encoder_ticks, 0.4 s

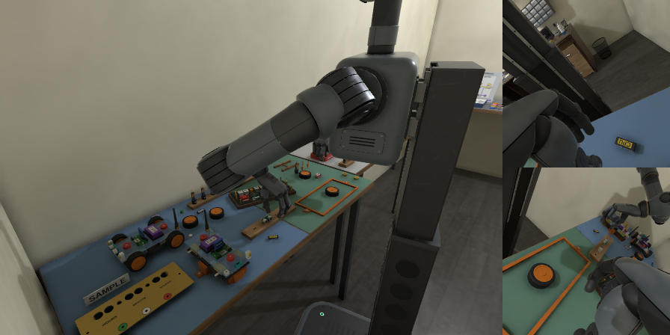R joints -41 54 19 127 93 -79 -80, 267 -369 122, 0 1 -100, 12 99 0, 31, tips 17 14 109, 27 79 110, 6 44 75, -13 40 67. L joints 48 42 -77 94 -87 91 58, 304 79 91, -2 1 -100, 100 -1 -2, 28, tips 17 -24 124, 25 -69 125, 6 -69 125, -13 -41 66. Torso joints 788. Base. Camera -37 802 632, 46 -78 -42, -87 -49 -4
1579,2657,2264,3495,3109,1152,1137,31,17,14,109,27,79,110,6,44,75,-13,40,67,2594,2529,1176,3121,1056,3081,2712,28,17,-24,124,25,-69,125,6,-69,125,-13,-41,66,788,0,0,2048

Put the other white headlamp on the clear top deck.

1579,2657,2264,3494,3109,1152,1136,31,17,13,109,27,79,111,6,44,75,-13,40,67,2635,2323,1165,2930,1063,3076,2740,29,17,-24,124,25,-69,125,6,-69,125,-13,-41,66,788,0,0,2048
